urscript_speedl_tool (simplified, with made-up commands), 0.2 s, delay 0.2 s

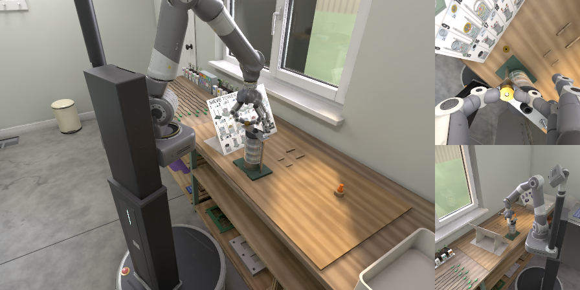R 139 551 1065, 0 100 1, 95 0 -30, 22, tips 0 -25 158, 30 96 176, 0 21 160, -30 99 175. Base. Camera 780, 0 53 85, 100 0 0

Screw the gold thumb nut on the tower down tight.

speedl(in_tool([0.003, 0.001, -0.001, 0.00, 0.00, -1.51]), a=5)
rq_move(197)
set_thumb([0.000, -0.009, 0.001])
set_index([0.000, 0.047, -0.026])
set_middle([0.000, 0.021, 0.001])
set_ring([0.000, 0.043, -0.026])
set_base([0.000, 0.000, 0.00])
